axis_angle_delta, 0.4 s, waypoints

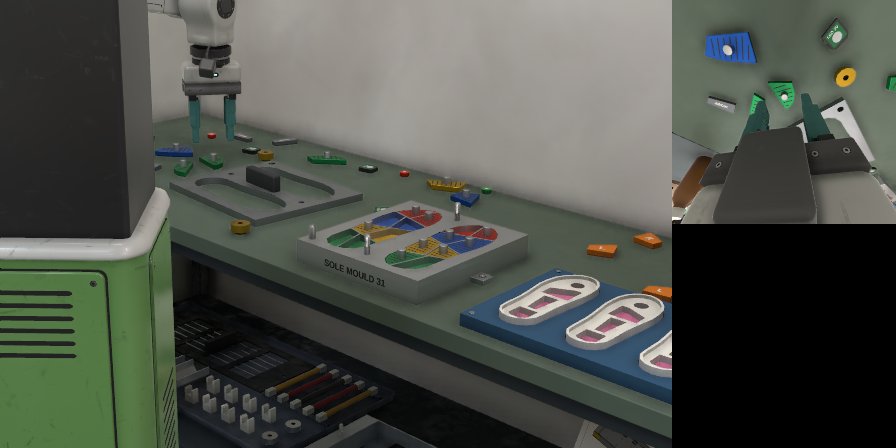R 847 -42 56, 0 0 -100, 23 -97 0, 48. Base. Camera -972 -242 531, 94 -1 -33, 0 -100 1

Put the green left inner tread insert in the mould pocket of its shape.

position: -0.1 0.1 -0.4
base: 0.0 0.0 0.0
